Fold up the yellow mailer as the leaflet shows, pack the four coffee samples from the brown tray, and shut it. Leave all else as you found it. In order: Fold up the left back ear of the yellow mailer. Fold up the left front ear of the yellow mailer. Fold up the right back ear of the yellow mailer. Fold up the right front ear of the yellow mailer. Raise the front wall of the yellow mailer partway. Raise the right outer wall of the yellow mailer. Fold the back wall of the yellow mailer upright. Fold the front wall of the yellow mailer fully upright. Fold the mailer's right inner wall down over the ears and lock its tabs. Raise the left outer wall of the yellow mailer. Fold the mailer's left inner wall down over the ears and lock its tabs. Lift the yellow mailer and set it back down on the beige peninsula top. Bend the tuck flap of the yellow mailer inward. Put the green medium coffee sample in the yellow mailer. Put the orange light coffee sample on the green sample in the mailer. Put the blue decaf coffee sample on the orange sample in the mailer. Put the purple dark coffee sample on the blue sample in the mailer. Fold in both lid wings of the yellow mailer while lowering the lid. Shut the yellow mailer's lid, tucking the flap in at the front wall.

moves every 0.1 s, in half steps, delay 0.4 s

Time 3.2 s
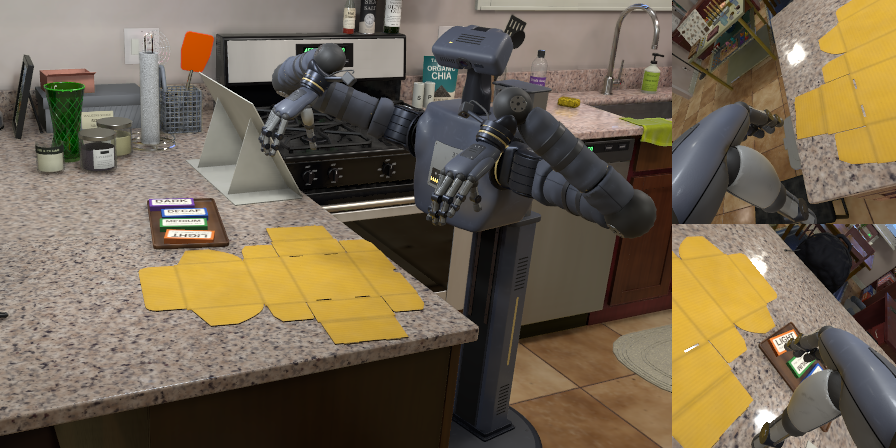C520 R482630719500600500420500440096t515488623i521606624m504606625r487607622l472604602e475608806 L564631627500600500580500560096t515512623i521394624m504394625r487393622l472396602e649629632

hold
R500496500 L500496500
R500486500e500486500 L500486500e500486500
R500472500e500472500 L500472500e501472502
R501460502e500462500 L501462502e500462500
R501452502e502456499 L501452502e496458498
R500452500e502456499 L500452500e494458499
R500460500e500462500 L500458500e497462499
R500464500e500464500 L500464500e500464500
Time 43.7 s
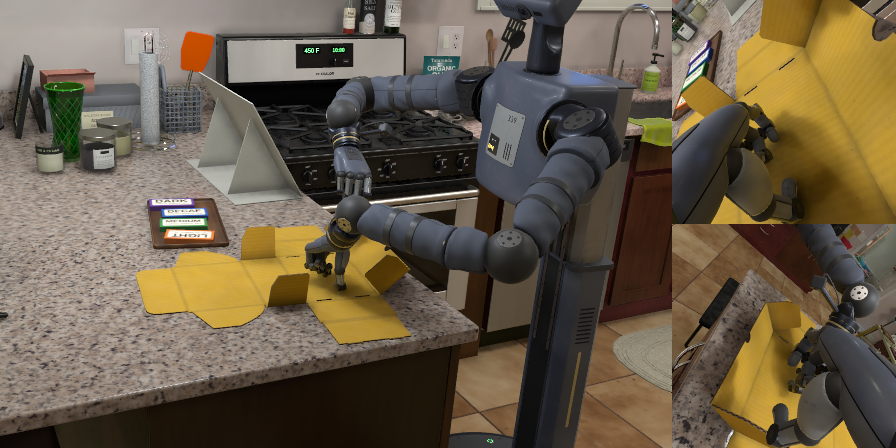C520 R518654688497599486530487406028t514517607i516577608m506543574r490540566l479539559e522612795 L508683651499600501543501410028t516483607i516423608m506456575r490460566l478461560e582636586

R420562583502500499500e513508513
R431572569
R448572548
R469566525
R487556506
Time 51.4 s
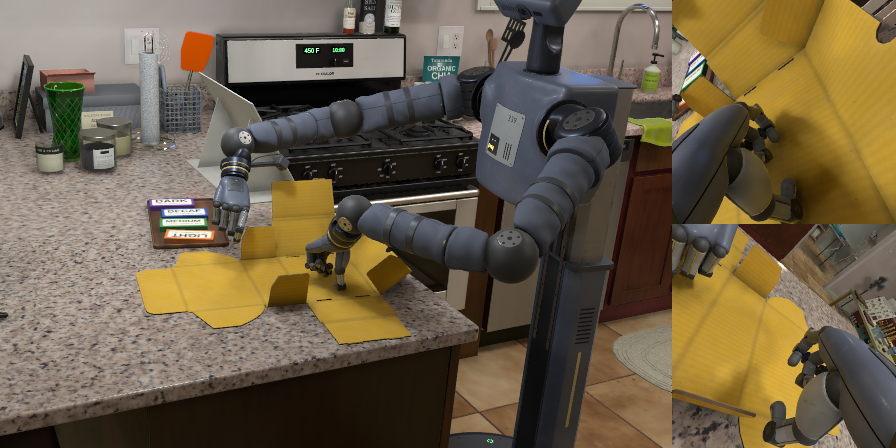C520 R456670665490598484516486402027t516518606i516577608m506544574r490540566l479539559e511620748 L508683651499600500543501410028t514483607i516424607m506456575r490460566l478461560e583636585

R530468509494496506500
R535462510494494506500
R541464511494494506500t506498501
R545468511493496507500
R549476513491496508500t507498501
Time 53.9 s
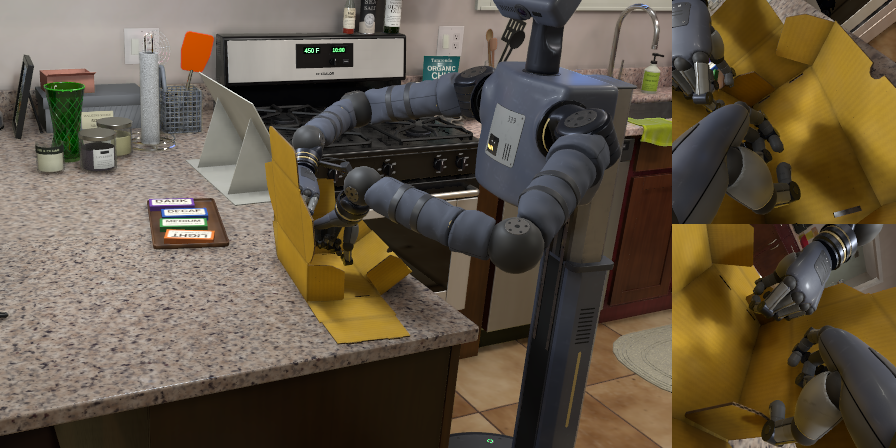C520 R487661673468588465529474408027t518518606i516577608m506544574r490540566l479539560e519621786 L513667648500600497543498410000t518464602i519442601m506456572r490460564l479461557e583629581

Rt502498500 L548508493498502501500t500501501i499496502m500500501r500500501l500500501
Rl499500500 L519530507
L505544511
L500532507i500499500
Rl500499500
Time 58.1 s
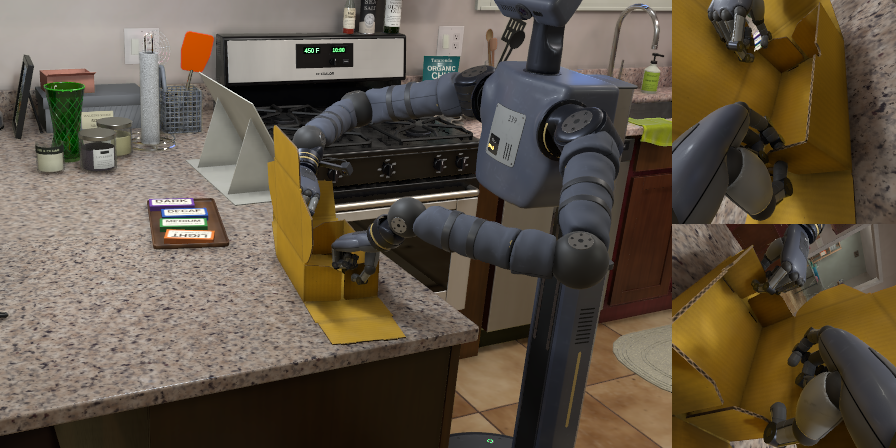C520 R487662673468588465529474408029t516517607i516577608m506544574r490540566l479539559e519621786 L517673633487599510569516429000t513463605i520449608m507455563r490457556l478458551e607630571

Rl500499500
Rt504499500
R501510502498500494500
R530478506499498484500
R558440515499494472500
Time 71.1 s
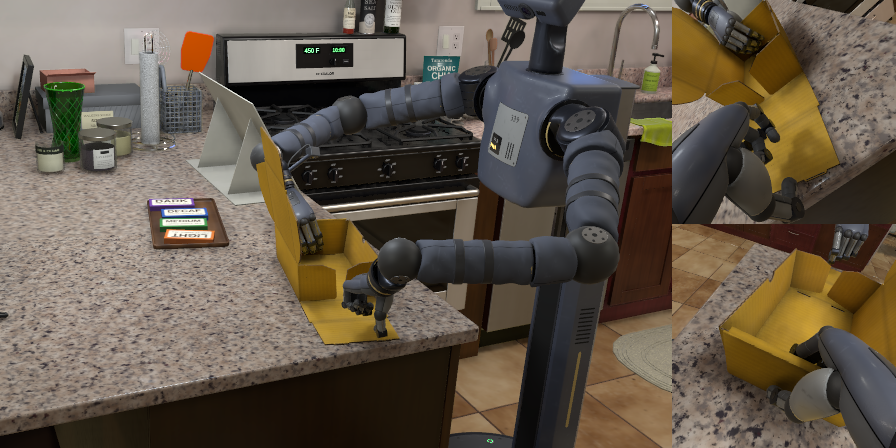C520 R498676687536592512533499406005t520537623i521557625m504558624r488556621l472558609e513621766 L526677595496599510535511407028t516482606i516423607m507456574r490460566l479461559e609627569

hold
R499512503503502493500 L492506495500502500500
R501518502505504497500 L481512489500508500500
R502522503506508498500 L480520492500508500500
R503526505506508498500 L487532499
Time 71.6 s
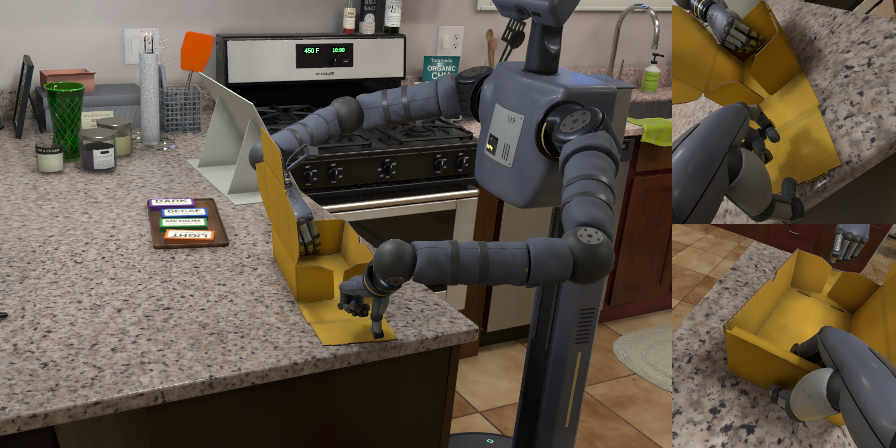C520 R497676687535593511534499406005t518539623i521558625m504558624r488557621l472557609e513621767 L525678595497599510535510407028t516482606i516423607m507456574r490460566l479461559e609627569

R505532504506508498500 L495532503
R505536504508508497500 L496518505
R504536507508506497500 L492506510
R504536507 L490504518
L492504517t500501500
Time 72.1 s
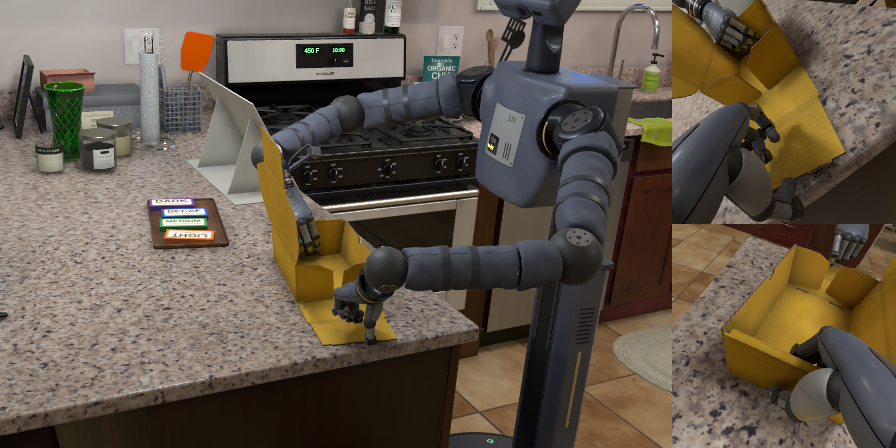C520 R497676687533593512530502405005t518538623i520557624m504558624r488557621l472556609e513620767 L522682594497599510531511405028t516482606i516423607m507456574r490460566l479461559e605629571

L493504514t500499500
Rl501499500 L493506512
Lt501497499
hold
L493492512t501496498
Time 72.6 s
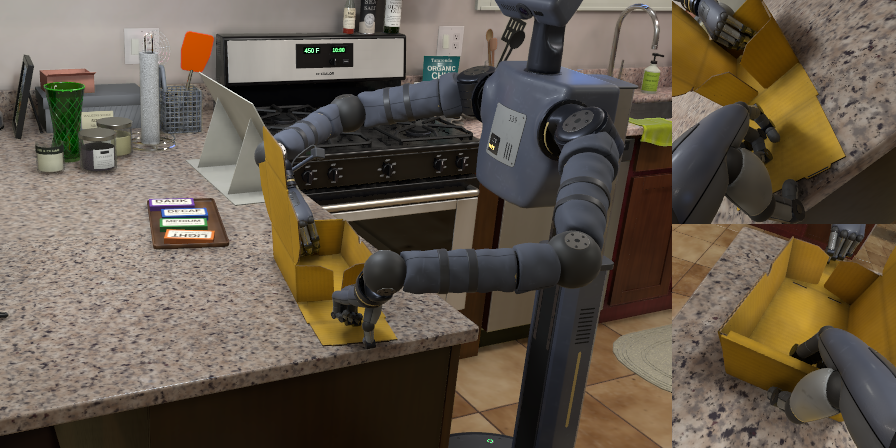C520 R497677686531594514527505404005t518537623i521556624m504557624r488557621l472557609e513620768 L522683596496599509531510406030t516485607i516423607m507456574r490460566l479461559e604630572

Rl501500500 L493468512t500495498
L492446517
L488442529t500494497
L484446541
L480452554e484484498
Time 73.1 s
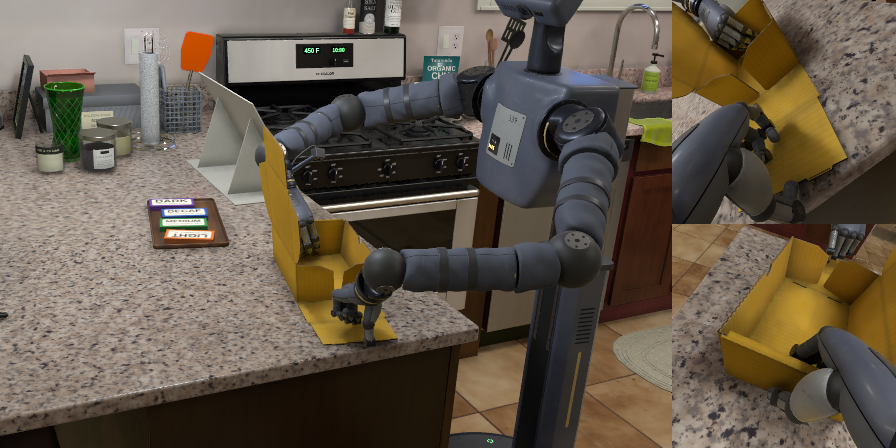C520 R497677686531594514527505404005t518536623i520556624m504557624r488557621l472556609e513620768 L522682596497600509531510406031t517485608i516423607m507456574r490460566l479461559e604630571

L488480529
L503522472502502499500t499498499
L512552442
L510566450t499502500
L504562476t500503501
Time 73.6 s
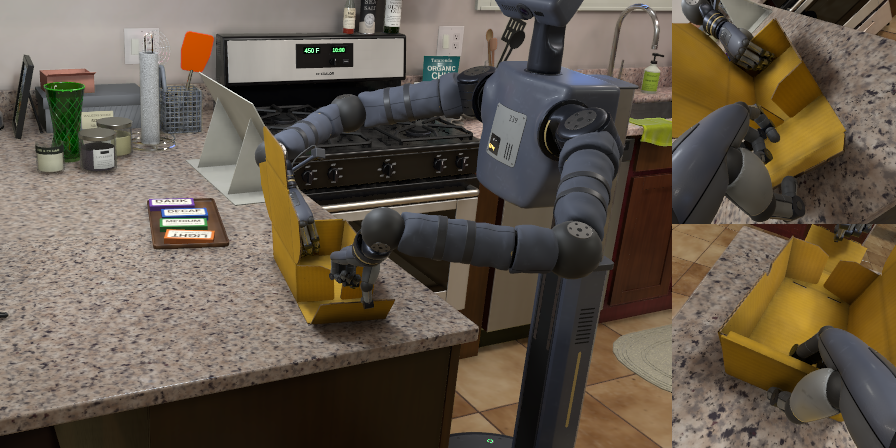C520 R497677686531594514527505404005t518536623i521556624m504557624r488557621l471556609e513620768 L520666603496599509531510405026t517481606i516423607m507456574r490460566l479461559e603625570

L496552498
L490534514
L485516531
L485484539506500501500
L486448530515500505500t500501500
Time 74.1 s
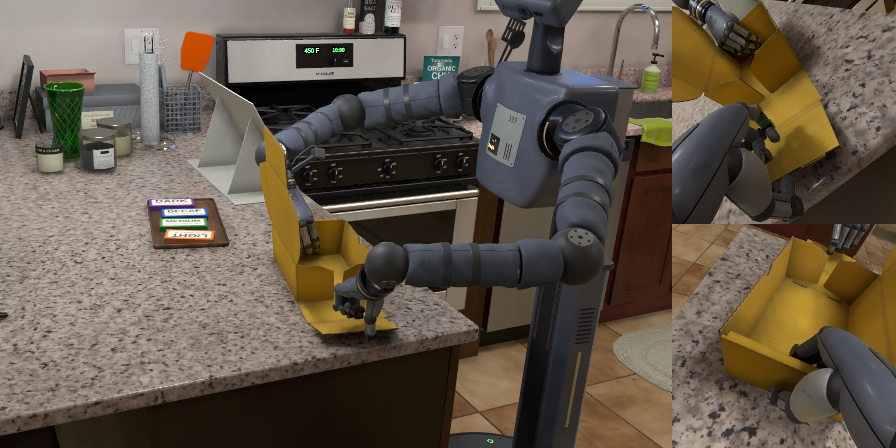C520 R497677686531594514527505404005t518537623i521556624m504557624r488557621l471556609e513620768 L522680594497599510530511405026t516481606i516423607m507456574r490460566l479461559e605628571

L487420528516500506500e503480491
L485412536e493470490
L481414551499500498500
L476424569492500495500
L472438581492500495500
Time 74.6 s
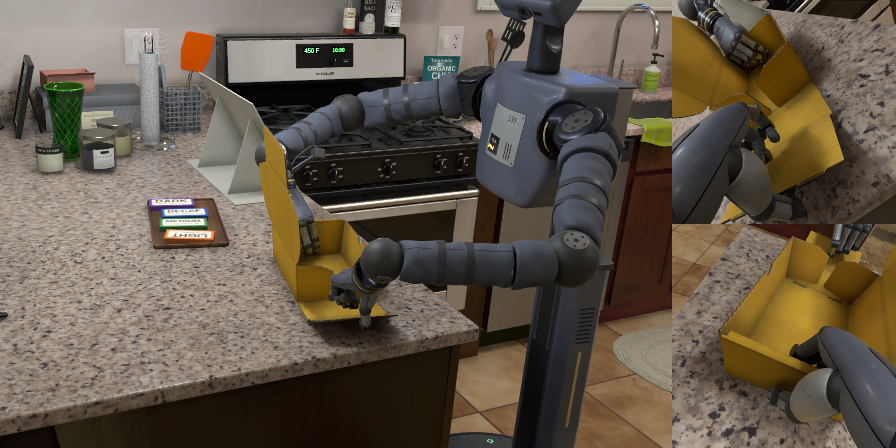C520 R497677686531594514527505404005t518537623i521556624m504557624r488557621l471556609e513620768 L520675602494598517530518406028t516482606i516423607m507456574r490460566l479461559e604630572

L469454587492500495500
L470470589493500497500
L470484589494500499500
L469496585500500500500e454500525
L471508584507500503500e461508525
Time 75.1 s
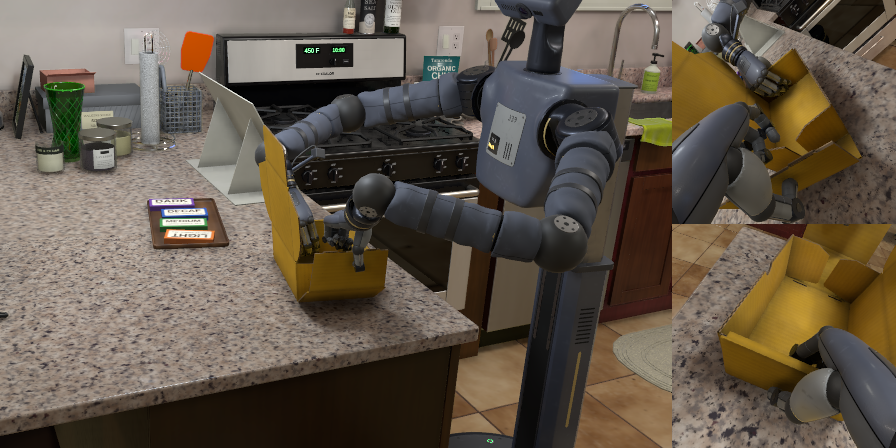C520 R497677686531594513527505404005t518537623i521556624m504557624r488557621l471556610e513620768 L515654619496599514530514406028t516483607i516423607m507456574r490460566l479461559e597623571

L483502540511500502500
L506488462511500502500t500499500
L521484405512498504500
L528492389516500506500m499501500
L528500389519500504500
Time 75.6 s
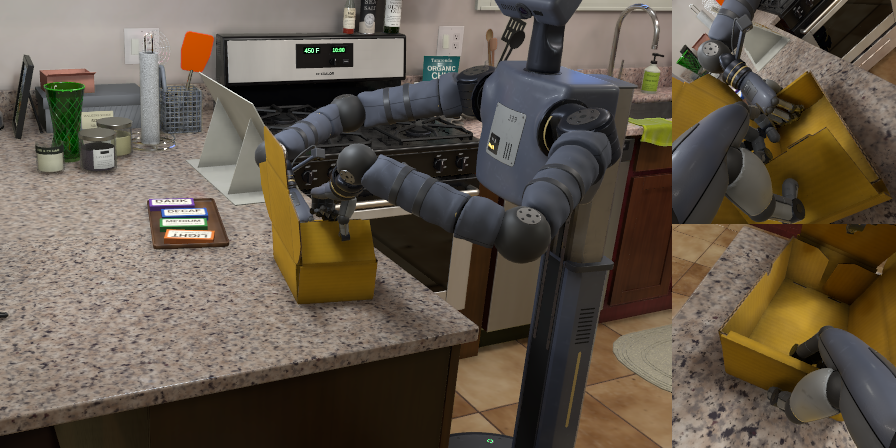C520 R497677686531594514527505404005t518537623i521556624m504557624r488557621l471556610e513620768 L509650643495599513530514406029t516484607i516423607m506456575r490460566l479461559e584623578

L524498391519500504500
L524496391518500505500e547494481
L526496394518500505500e542490484
L529510402516500506500
L531534408512500507500m501499500
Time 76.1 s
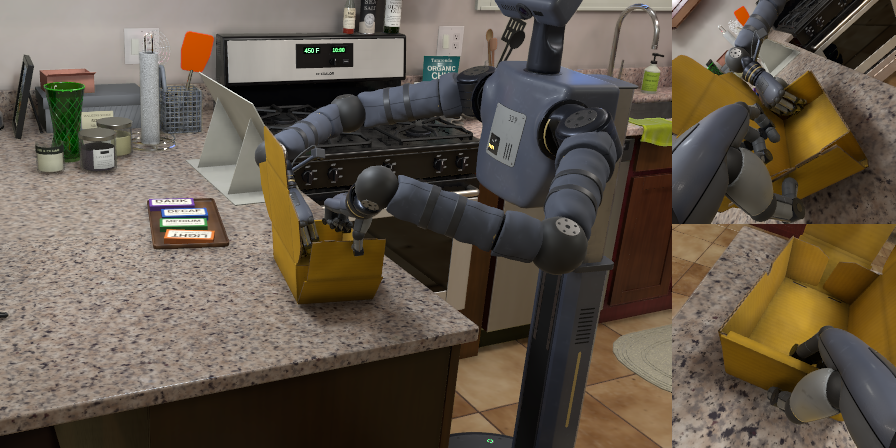C520 R497677686531594514527505404005t518537623i521556624m504557624r488557621l471556610e513620768 L516647618491596527530529409028t516483607i516423607m506457574r490460566l479461559e597624572

L531560415507498507500
L532584422507496507500
L524574441505498504500
L509538473501500502500
hold
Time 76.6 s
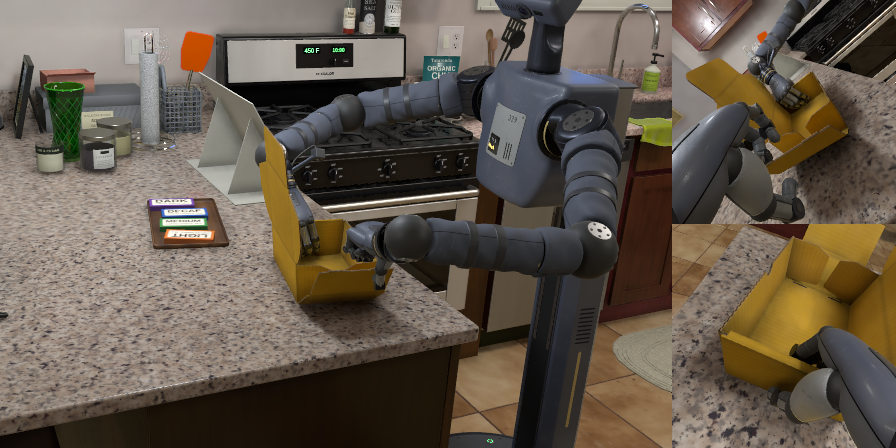C520 R497677686531594514527505404005t518537623i521556624m504557624r488557621l471556610e513620768 L524650591484590541527544414028t516483607i516423607m506457574r490460566l479461559e609624568

R505532508
hold
hold
hold
L498500501
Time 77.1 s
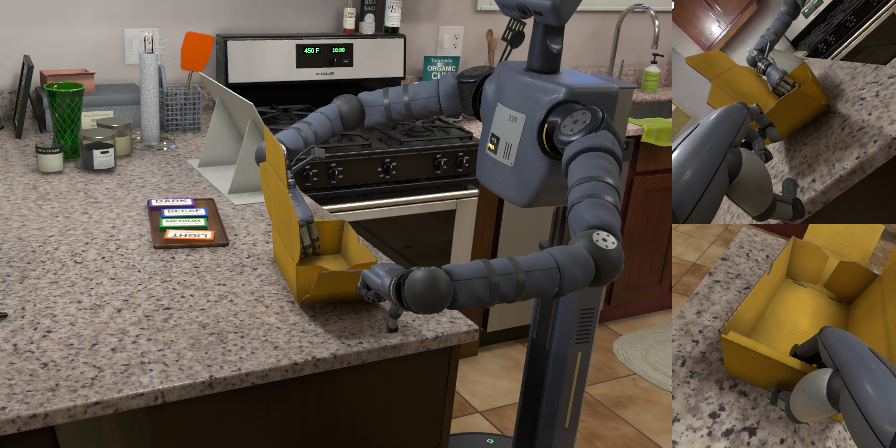C520 R497677686531594514527505404005t518537623i521556624m504557624r488557621l471556610e513620768 L529662581480588543527547416028t516483607i516423607m507456574r490460566l479461559e612628569

hold
hold
hold
Li500499502m500500501
Lt501504507i500494510m499500510r500500503l500500501
Lt503513515i501484516m498492530r499501521l501503511
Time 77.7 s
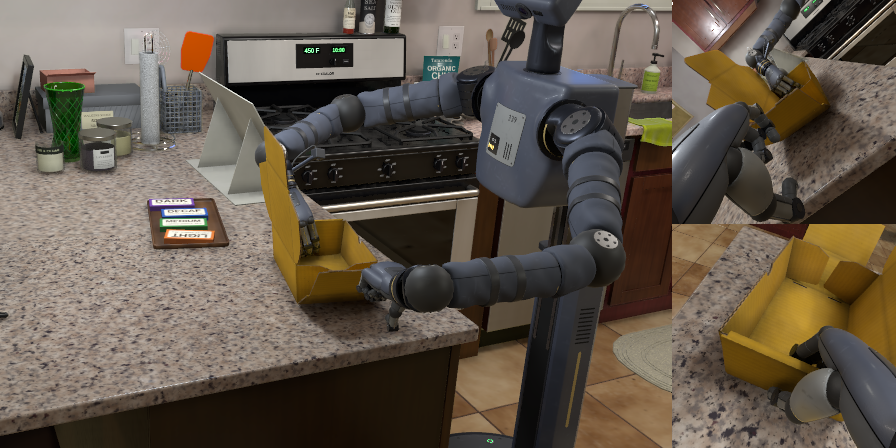C520 R497677686531594514527505404005t518537623i521556624m504557624r488557621l471556610e513620768 L530662581480588543527547416028t516483607i516423607m507456574r490460566l479461559e613628569

Lt500522516i502476514m498464546r497478548l499493536
Lt497524509i504480506m498442539r496444551l494462547
Lt498517502i505490501m499448520r498440532l491434529
Lt499508499i503497499m500471503r500459508l494447508
Lm500489499r501480498l499475496
Lr500490498l501492497
L489502512t499491501i500506500m500507500r500506499l501515504
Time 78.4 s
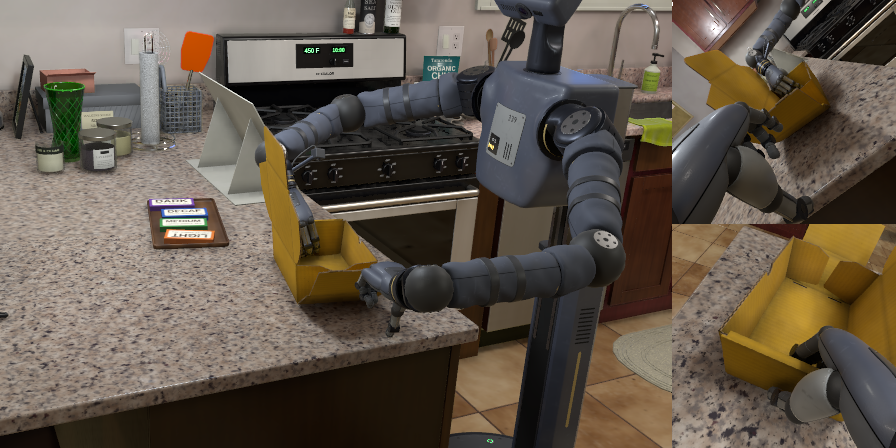C520 R497677686531594514527505404005t518537623i521556624m504557624r488557621l471556610e513620768 L529662581480588543527547416078t516504624i518398625m504424622r488440615l478454597e613628569

L475504538t499489501i500509500m500512500r500511500l500508503e494502502
L466502558499502498500t500486501i500509500m500512500r500512500e488504503
L467494562t500488500i500509499m500512500r500512500l500505501e488504503
L471482562t500488500i500510500m500512500r500512500l500508501
L478468562t500488500i500511500m500512500r500512500l500508501
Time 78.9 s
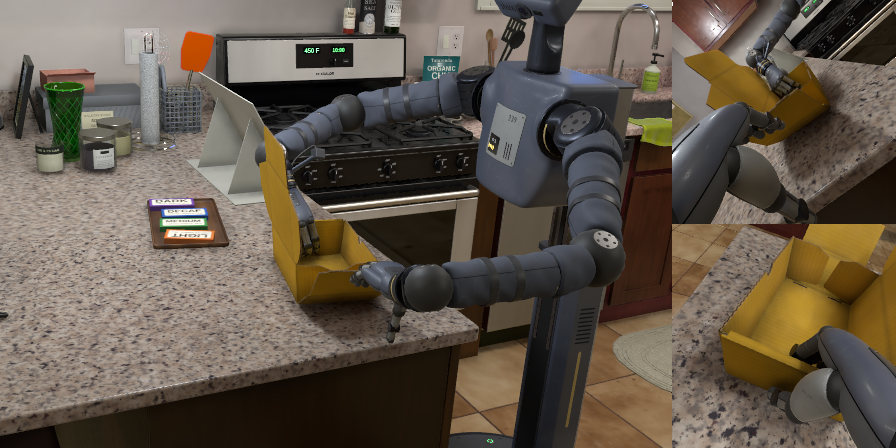C520 R497677686531594514527505404005t518537623i521556624m504557624r488557621l471556610e513620768 L529662582480588543527547416096t515510624i521399626m504396625r487396622l472403606e613628569

L481462563499500498500t500497500i500501500m500501500r500504500l500501500
L481464563t501486499i500506500m500502500r500504500l500502500
L479476564t502474495i500513498m500506498
L477492567499502498500t503465491i500520497m500511498
L474506567498504497500t499507501i501500500m500503500e469506511
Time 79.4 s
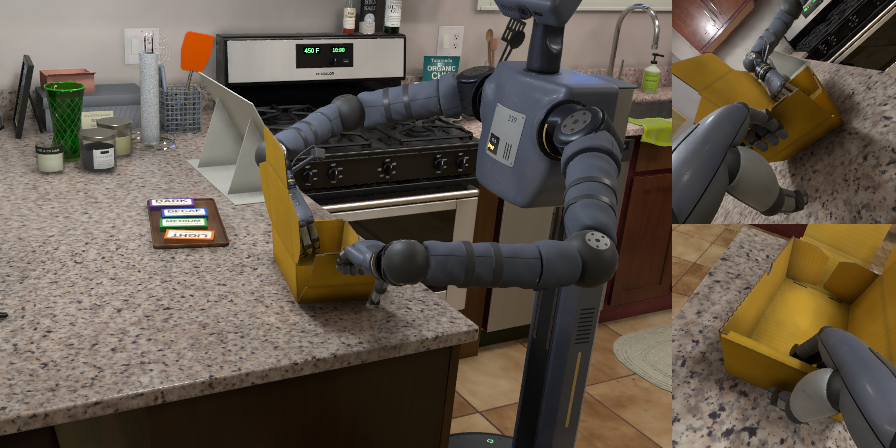C520 R497677686531594514527505404005t518537623i521556624m504557624r488557621l471556610e513620768 L522658599481589542526546415058t515490624i521416626m504417625r487417622l472417609e610628569

L473514565498506494500m500498502e465506513
L476518559498506494500
L479526552498506494500m501497501
L482530543t500503500
L485530536499502498500
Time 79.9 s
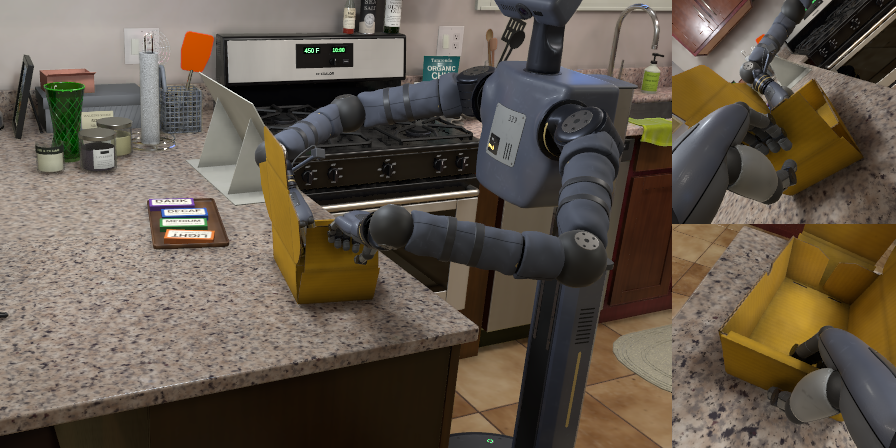C520 R497677686531594514527505404005t518537623i521556624m504557624r488557621l471556610e513620768 L518652617484590541526544414018t517462620i521432624m504426624r487421622l472419609e605629571

L485524536496500498500i499497501
L485516536488500496500
L488518532478500493500m499497501
L490528521466500489500i500501500
L492536513459500489500
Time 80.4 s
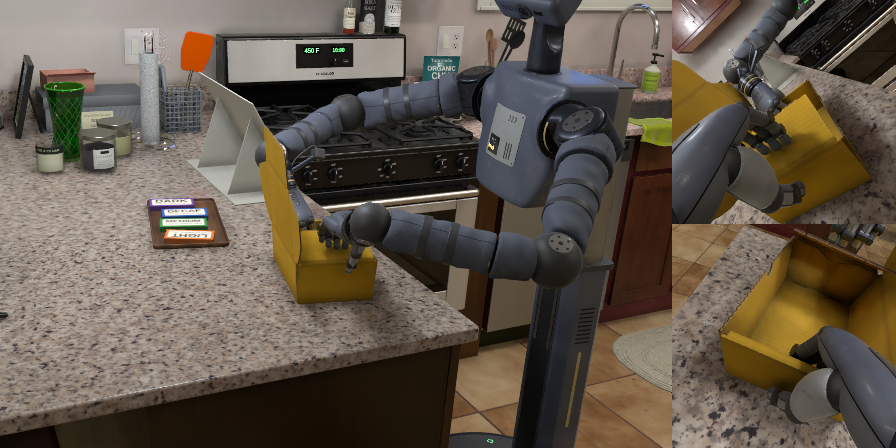C520 R497677686531594514527505404005t518537623i521556624m504557624r488557621l471556610e513620768 L514658630489591541524542413045t515484624i521424625m505424625r487421622l472419609e597632575

L492542510459500489500
L494540509462500489500t501497500e463476510
L493536507465500490500t501496500i500500499
L493528504471500493500t501497500i500501500m500501500r500502500l500502500
L495516503485500495500t500493499i500504499m500502499r500507500l500507500
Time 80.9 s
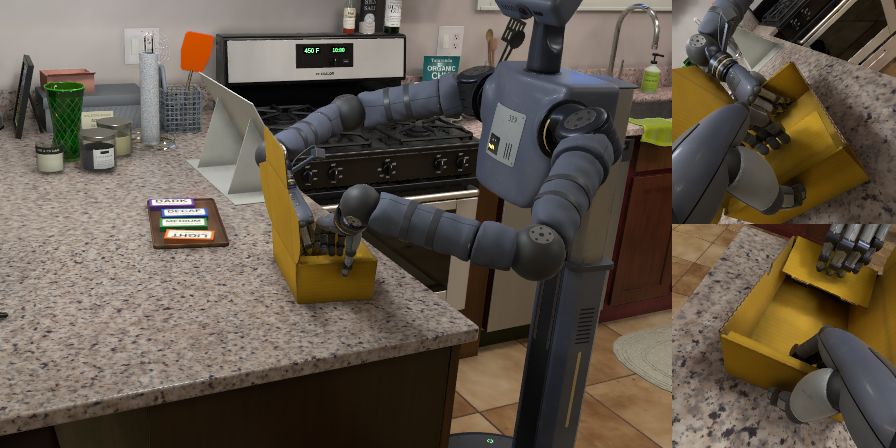C520 R497677686531594514527505404005t518537623i521556624m504557624r488557621l471556610e513620768 L512664636495598518526518405050t515487624i521422626m504421626r487421622l472419609e590629577

L496506501t500488499i500506500m500504499
Lt500483498i500508499m500504499
Lt501484498i500506499
Lt500488499r500501500
L495504503t501485498i500505499m500502500
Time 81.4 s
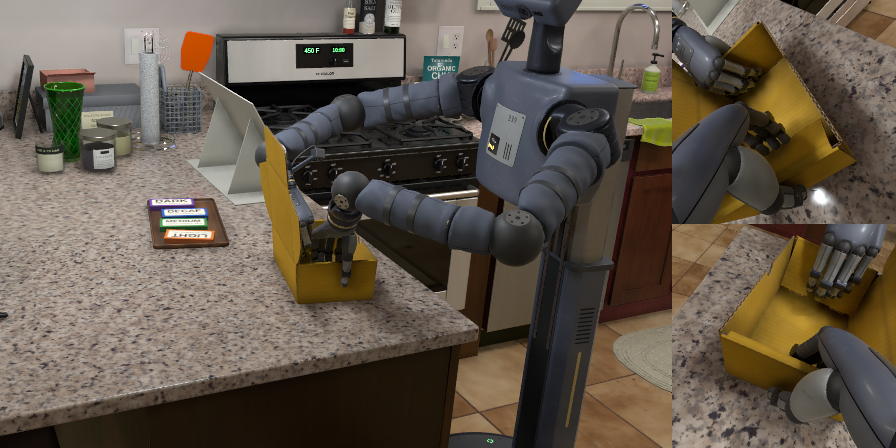C520 R497677686531594514527505404005t518537623i521556624m504557624r488557621l471556610e513620768 L512671637503599490527489404050t515487624i521423625m504421626r487424622l472422609e582625580

L496508501504500499500t502474494i500511498m500505499
L498510497506500501500t503464489i500516496m500507498
L498512497506500501500i500514497
L496514501507500500500t503466489i499513497m501507499r500505500l501505500
L495512503507502500500t503468490i499510498m501506500r500506500l501506500
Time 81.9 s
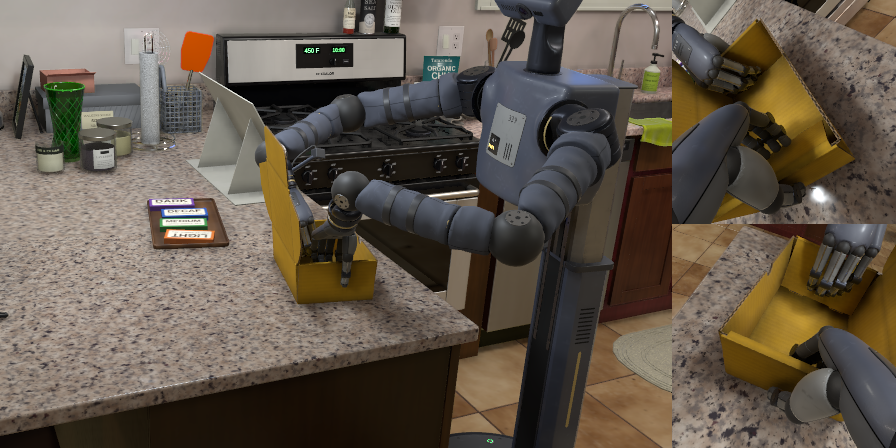C520 R497677686531594514527505404005t518537623i521556624m504557624r488557621l471556610e513620768 L512671637503599489527489404043t515484624i521427625m504425625r488428622l472426609e582625580

R504532507502502492500 L494510506506502501500t503471491i500510498
R504532507 L494508506i500510497
L496508505506500498500
L495508503507502500500
L495508503506502501500t503474490m500502499
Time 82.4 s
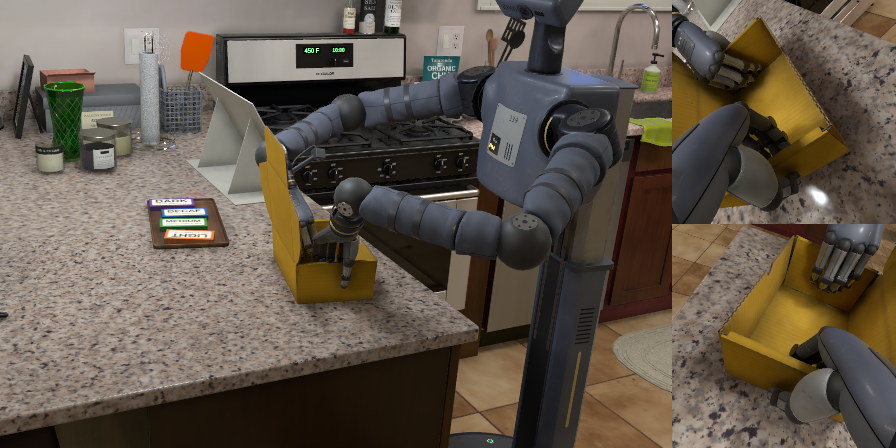C520 R497677686531594514527505404005t518536623i520556624m504557624r488557621l471556609e513620768 L513672634502600493527492404020t515472622i520438623m505435623r488432622l473430609e585626579

L497508502i500512496
L497506499504500499500
L496506498t503476491
L496506498504500499500t503472489i499518494m500508498r500504500l500505500
L498504497506502501500r500505500l500506500
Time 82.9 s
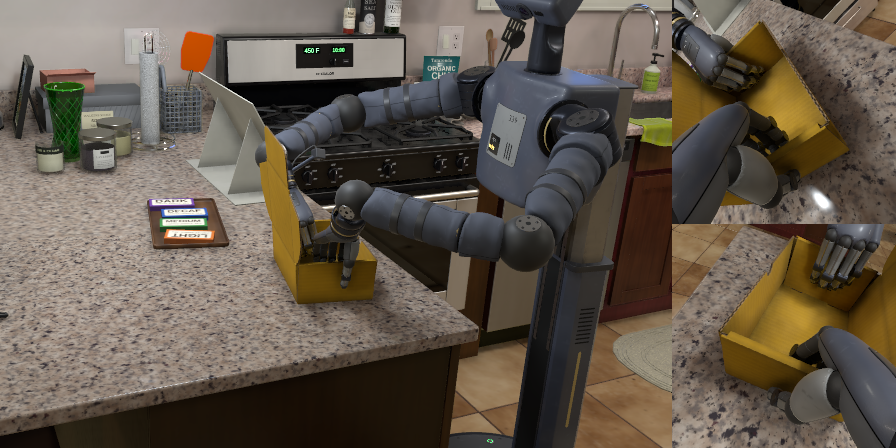C520 R497677686531594514527505404005t518536623i520556624m504557624r488557621l471556609e513620768 L513672633501600496527496404018t515470622i521437624m505436624r488434622l473432609e586626578

Li499519494m500508498r500505500
L497504499i499518493m500508497r500506498
L497504502502500499500m500506498r500506498
Lt503475489i498517493m500506498l500503500
L494502506i499514495m500503500
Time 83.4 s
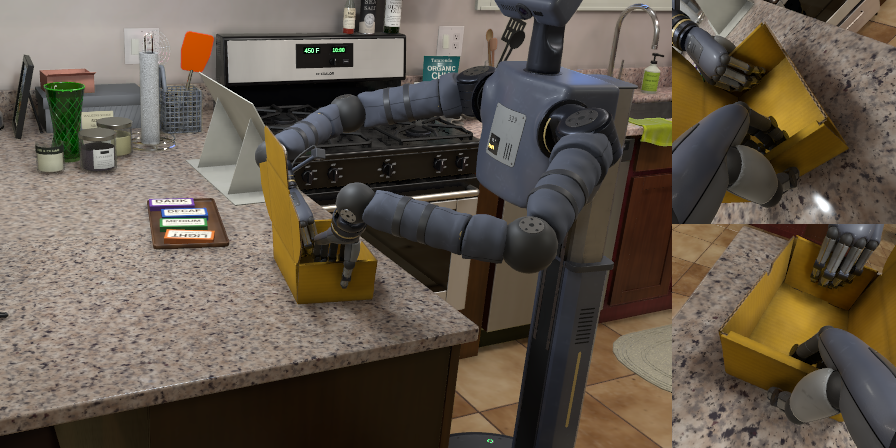C520 R497677686531594513527505404005t518536623i520556624m504557624r488557621l471556609e513620768 L513672632500600499527499404014t516466622i521437624m505437624r487436622l473436609e587627578

L494502506504500495500t503479492i499512496
L494502506508500480500t502483494i500510497m500501500
L496506505511500466500t502485495i499508497r501501500
L496508505513500461500t502487496m499500500
L498510504513500461500t503488496i500507497m500499500
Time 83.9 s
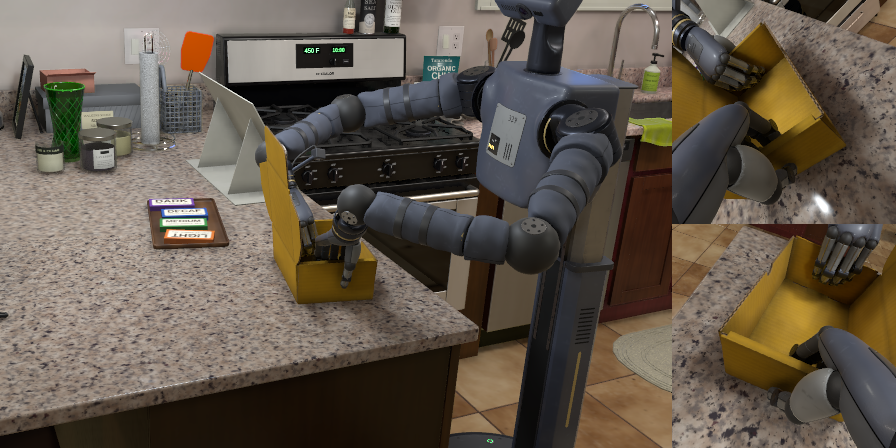C520 R497677686531594514527505404005t518536623i520556624m504557624r488557621l471556609e513620768 L513672631500600499527499404004t515462621i520444623m505443622r487442621l473440609e588627577

L498512504513500461500t504489496i500506497r499500500
L499514503510500465500t504489497i500505498
Rt499516495 L499516503506500477500t503490497
L501518502504500488500t503489497i500507498m500501500l500501500
L500522500t502489497r501500500l500502500
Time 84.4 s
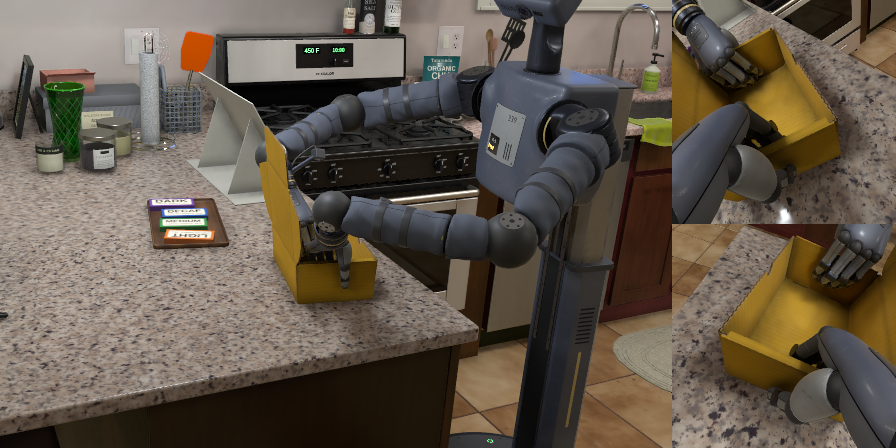C520 R497677686531594514527505404005t518536623i520556624m504557624r488557621l471556609e513620768 L514672632527596507527500404005t514463622i520444624m504442623r488443621l473441609e579627583

L499528498501500494500
L501536497503500493500i500506498m500500501r501501500
L499546496503500491500
L501554494t500488496
L503560493503498486500i500505499
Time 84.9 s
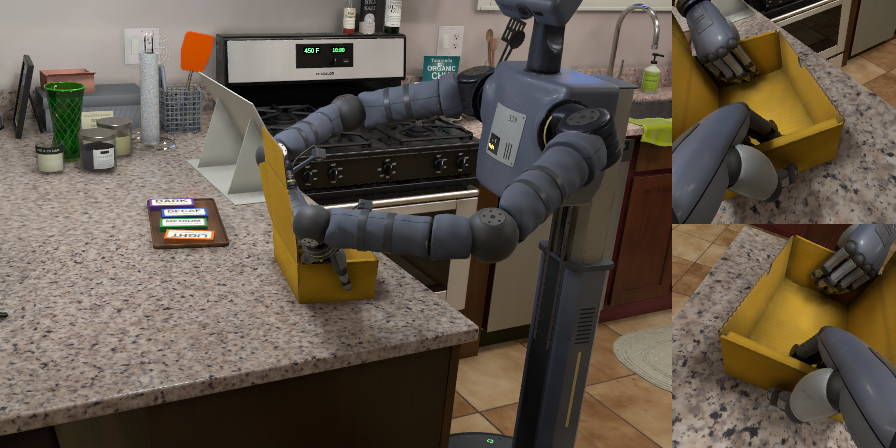C520 R497677687531594514527505404005t518536624i520556624m504557624r488557621l471556609e513620768 L515674632544589512528500404005t516463622i520444624m505442623r487442621l473442609e573628589

L503558493
hold
hold
hold
R504532507501502497500 L507546496501496490500e506510498
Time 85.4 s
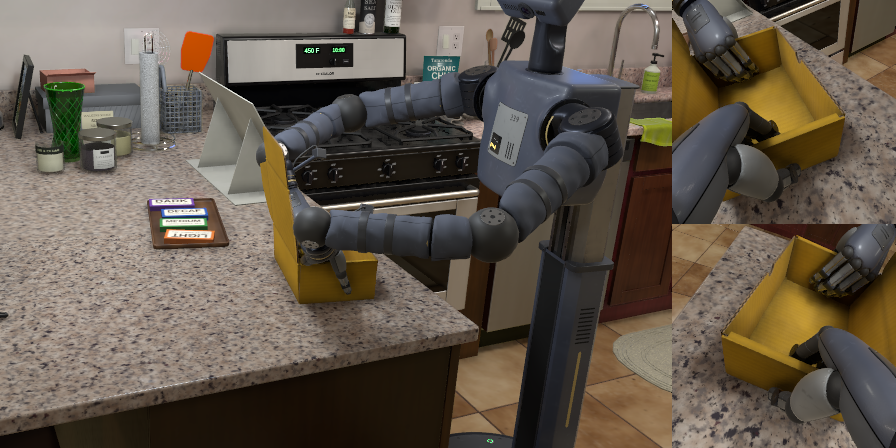C520 R497677687531594514527505404005t517536624i520556624m504557624r488557621l471556610e513620767 L514676632540591511526500403006t519465623i520445624m505442624r488443621l472443609e573629590

R510532508498502504500 L509542499495496503500
R514530510496502505500 L510532505493496512500
R518524510494502506500 L514518507493498514500
R517502511497502507500e506492527 L512494507495498510500
R513476508498502504500e501478523 L506468506499498506500t500488496
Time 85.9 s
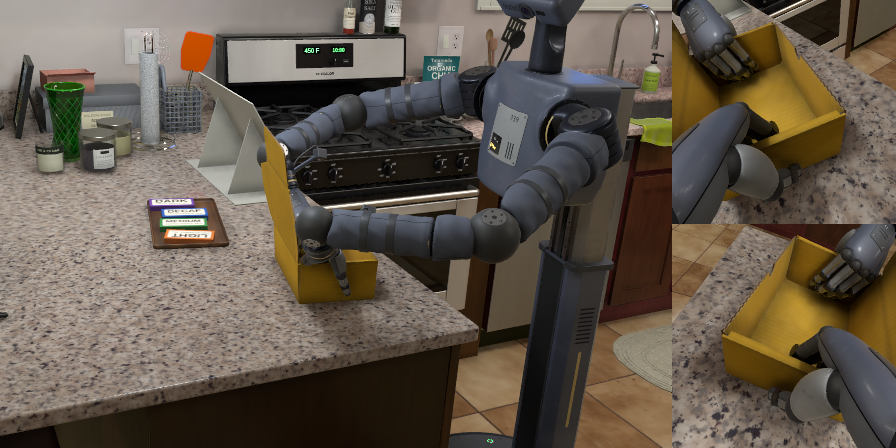C520 R498677687530594513527505404005t517537624i520556624m504557624r488557621l471556610e513620768 L513677632536593508526499403006t519465623i520445624m505442624r488443621l471443609e574628588

R504452502496502505500 L501446502502498506500t501487496i500508497m500503499r500501500l500502500
R502444499497500507500m501498499r500497499 L501444502501500504500r500502499l500501500
R503464498 L503466501
Lr500502499l500502500
L498500501t501486495m500501500
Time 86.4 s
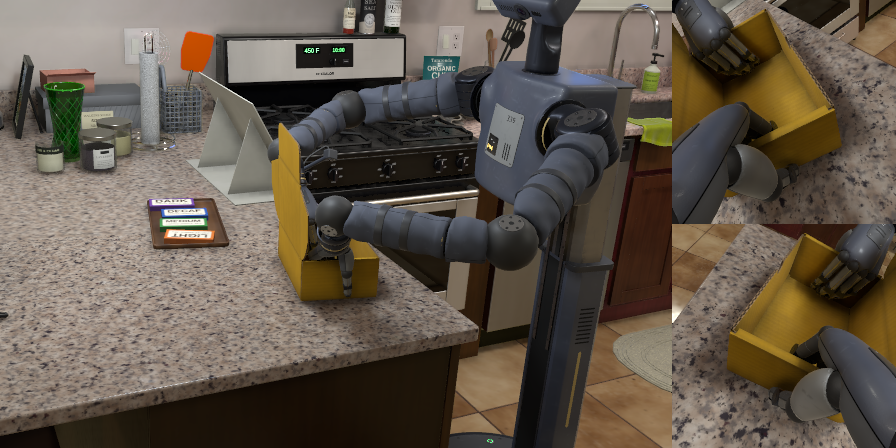C520 R500676688523597510526504404005t517537624i520557624m504558624r488557622l472557610e514618775 L515675633522598501527495404006t517464623i520444625m505442624r488442621l473442609e581627582

hold
B501500501
B509500506
B521500515
B528501521
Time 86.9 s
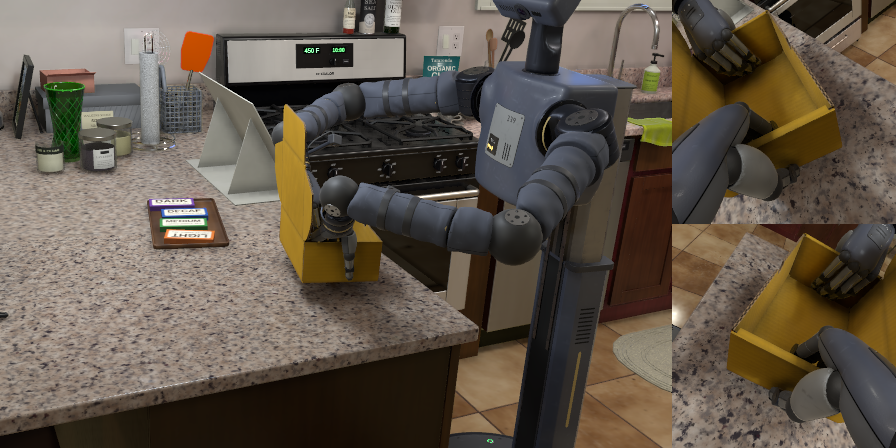C520 R500668688520597509527504404005t517537624i520557624m505558624r487557621l472557610e514614777 L515668633520598501527496404005t517464623i521444624m504443624r488443621l472444610e582624580

B524500518
Lt502486495 B512500507
hold
hold
Rt500515495r501497499
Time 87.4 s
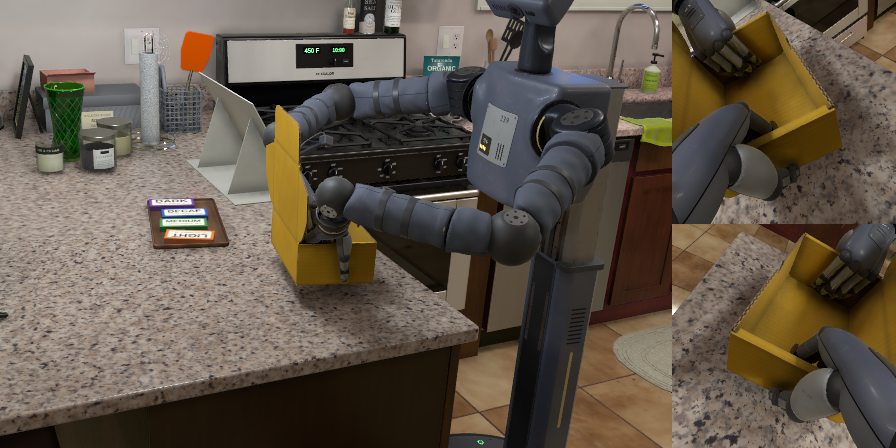C520 R494668681520598510530503405005t517537624i520557624m505558624r487557621l472557610e504614770 L511667626520598502531496405005t517464623i521445624m504443624r488443621l472444610e579624576

hold
hold
hold
hold
hold
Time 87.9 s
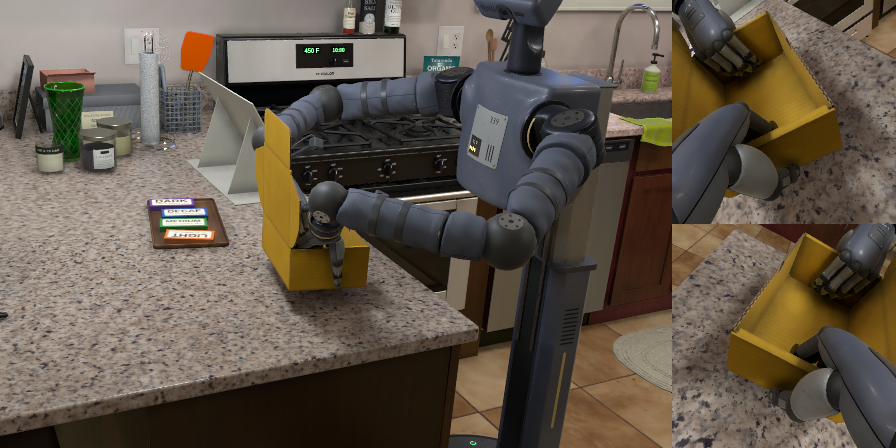C520 R492668679519598510531503405005t517537624i520557624m505558624r487557621l472557610e500614768 L510667624520598502532496405005t518464623i521445624m504443624r488443621l472444610e578624574

hold
R465506473499498503500 L472510475500498500500
R426518446499494503500 L439524451500494500500
R422524443499494503500m499498500 L436530449501494502500
R440524456499494503500 L450528461501494502500
